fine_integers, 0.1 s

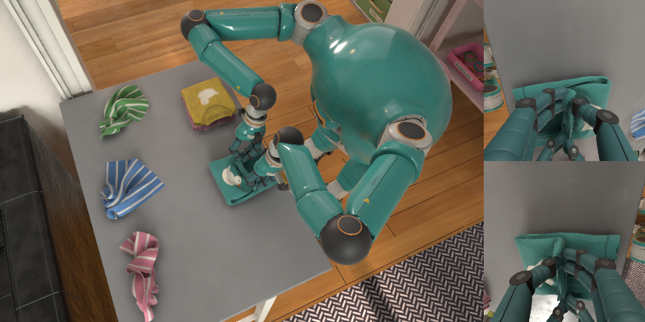R 408 -23 742, 28 10 -96, -96 1 -28, 0, tips 0 -9 146, 12 6 146, -12 4 146. L 406 78 742, 27 -10 -96, 96 0 27, 0, tips 0 8 145, 12 -4 146, -12 -4 146. Base. Camera 662 507 1740, -21 -45 -87, -91 41 2
40814,-2311,74201,-20360,20181,-1875,0,0,-947,14583,1151,625,14555,-1152,410,14616,40601,7785,74163,20447,20165,1728,0,0,831,14535,1152,-352,14567,-1151,-353,14626,0,0,0

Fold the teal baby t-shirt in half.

40704,-2333,74105,-20388,20194,-1867,0,0,1632,13086,1152,-1116,13728,-1152,-1452,13625,40469,7811,73983,20414,20118,1785,0,0,-1672,13037,1152,1411,13652,-1152,1560,13582,4,3,0
